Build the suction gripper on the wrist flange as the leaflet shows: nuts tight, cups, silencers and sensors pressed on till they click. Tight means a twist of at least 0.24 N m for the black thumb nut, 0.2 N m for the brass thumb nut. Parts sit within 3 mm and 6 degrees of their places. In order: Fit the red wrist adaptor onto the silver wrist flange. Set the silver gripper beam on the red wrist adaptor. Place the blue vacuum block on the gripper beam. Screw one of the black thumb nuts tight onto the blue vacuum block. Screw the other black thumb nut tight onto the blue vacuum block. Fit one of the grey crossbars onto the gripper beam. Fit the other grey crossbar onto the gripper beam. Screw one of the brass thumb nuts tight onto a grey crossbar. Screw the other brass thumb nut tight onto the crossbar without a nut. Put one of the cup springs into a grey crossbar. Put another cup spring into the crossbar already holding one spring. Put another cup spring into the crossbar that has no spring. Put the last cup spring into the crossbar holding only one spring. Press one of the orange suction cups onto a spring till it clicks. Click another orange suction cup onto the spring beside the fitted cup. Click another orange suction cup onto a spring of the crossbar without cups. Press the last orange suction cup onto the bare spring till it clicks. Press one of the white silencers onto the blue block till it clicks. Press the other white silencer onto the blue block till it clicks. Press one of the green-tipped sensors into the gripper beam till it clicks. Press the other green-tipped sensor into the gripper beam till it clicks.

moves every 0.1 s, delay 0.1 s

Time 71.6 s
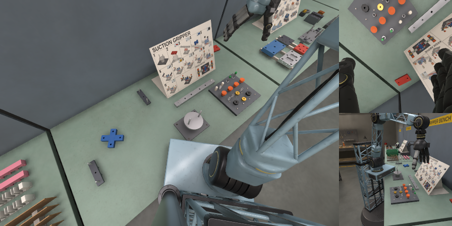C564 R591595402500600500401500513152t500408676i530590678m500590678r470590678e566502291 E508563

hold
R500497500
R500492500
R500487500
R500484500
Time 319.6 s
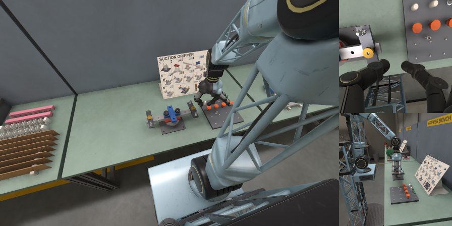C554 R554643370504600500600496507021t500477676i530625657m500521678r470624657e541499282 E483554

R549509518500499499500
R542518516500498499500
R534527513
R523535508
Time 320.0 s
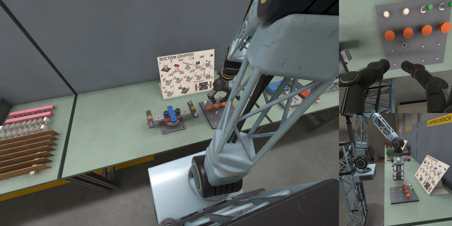C554 R574647377504600500600496509021t500477676i530625657m500521678r470624657e541501296 E483554

R513540505
R505540502
R501535501
R499525500
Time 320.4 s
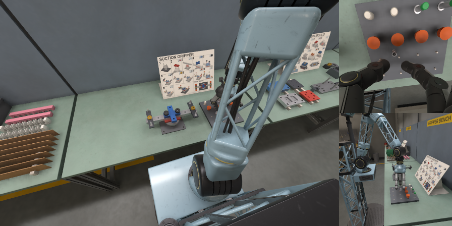C554 R581663379504600500599496510021t500477676i530625657m500521678r470624657e541506313 E483554

hold
hold
R500499500
hold
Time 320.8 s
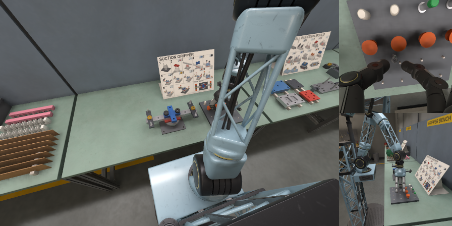C554 R581669380505600501599495510021t500477676i530625657m500521678r470624657e542508318 E483554

R500506500
R499515500500501500500
R499519500t500504500m500497500
R500517500t500505500m500495500
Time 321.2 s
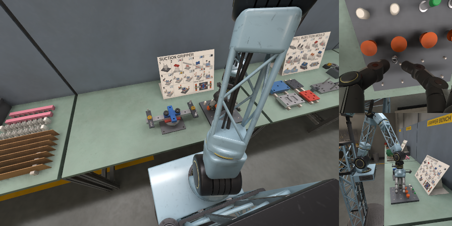C554 R581672380505600501599495509021t500477676i530625657m500521678r470624657e542509321 E483554

R501509499t500505500m500495500
R501504500t500505500m500495500
Rt500505500m500495500
R499500500t500501500m500499500
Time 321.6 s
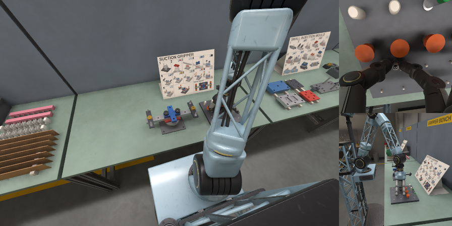C554 R581676380505600501599495509012t500482676i530625657m500517678r470624657e543511325 E483554

Rt500503498i500499501m500494497r500498502
Rt500507497i500495504m500488495r500493506
R500492500t500509496i500491508m500485494r500493506
R500477500r500492506
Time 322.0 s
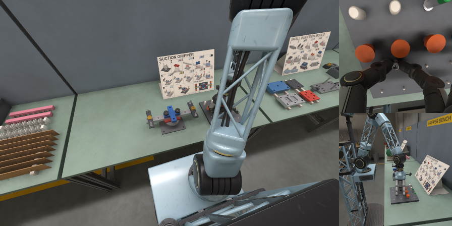C554 R581676380505600501599495509009t500483676i530623659m500515678r470622659e543511325 E483554

R500461499t500510496i500492506r500492506
R499451499i500492506r500492506
R492449499i500492505r500492505
R482452498i500493505r500492505
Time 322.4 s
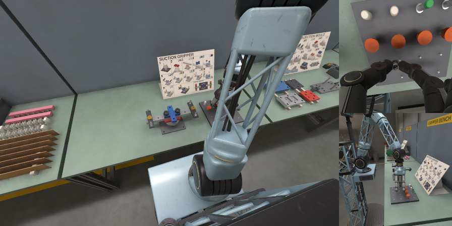C554 R580662379505600501600495508008t500483675i530613667m500515678r470612667e541505312 E483554

R469461496499496500500t500509497i500495503r500492505
R457474495499489500500i500496503r500492505
R449486494499486500500i500499500r500493504
R446494492499487500500
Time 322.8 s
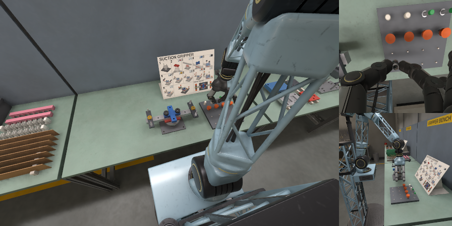C554 R569646378505600502599495515008t500483676i530606672m500515678r470603673e539501294 E483554

R446498492500489500500i500502499
R446499493500489501500
R446499493500489501500
R446498493499489501500
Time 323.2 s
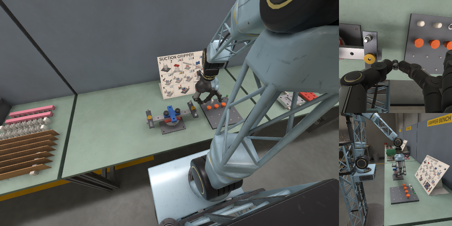C554 R546644375506600502594494532008t500483676i530604673m500515678r470599675e538499286 E483554

R446498492499489501500
R446499492500489501500
R447499492500490501500
R447499492500490501500
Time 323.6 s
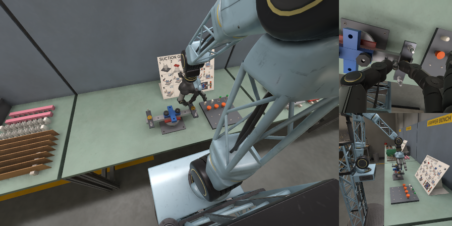C554 R524644372506600503588494547008t500483676i530606672m500515678r470599675e537499283 E483554

R446499493499489501500
R446499493499489501500
R446498493500489501500
R446498493500489501500
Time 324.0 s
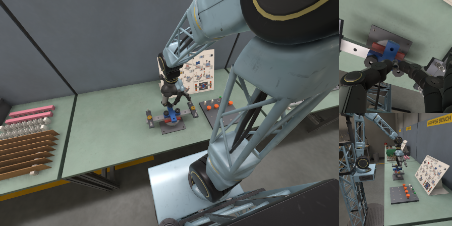C554 R501643368505600503580494560008t500483676i530606672m500515678r470599675e533499285 E483554

R446498493500489501500
R446499493500490501500
R452499494500491501500
R461499495499492501500
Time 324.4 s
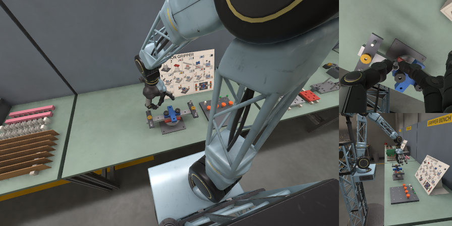C554 R479642365505600505570494571008t500483676i530606672m500515678r470599675e527500288 E483554

R475499497499495501500
R489500498500498501500
hold
hold
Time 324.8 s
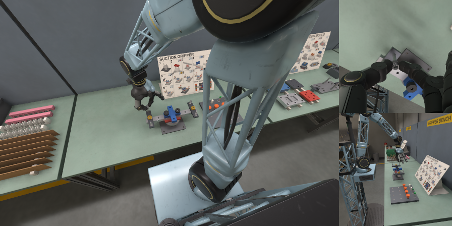C554 R467642364504600504564494577008t500483676i530606672m500515678r470599675e523501291 E483554

hold
hold
R500502500499500500500
R499504500
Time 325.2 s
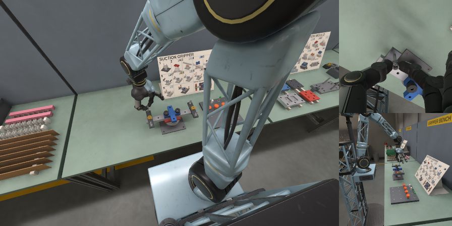C554 R467642364503600504564494577008t500483676i530606672m500515678r470599675e523501291 E483554

R499505501499500499500
R500505500
R501505500
R501506500
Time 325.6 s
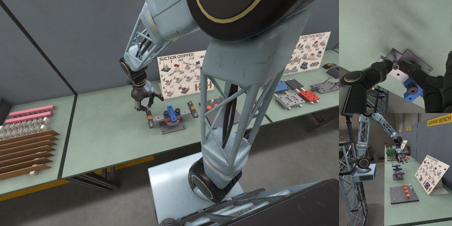C554 R467644364504600503564495577008t500483676i530606672m500515678r470599675e521502293 E483554

R500506500
R500505500
R500505500
R500505500
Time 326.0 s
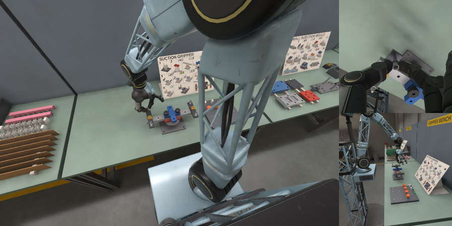C554 R467647364504600503564495577008t500483676i530606672m500515678r470599675e520502294 E483554

R500505500
R500505500
R500505500
R500506500
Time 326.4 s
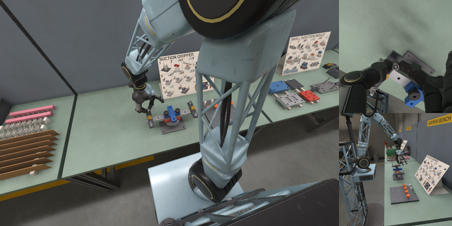C554 R467649364504600503564495577008t500483676i530606672m500515678r470599675e519502295 E483554

R501506500
R501505500
R500505500
R500504500
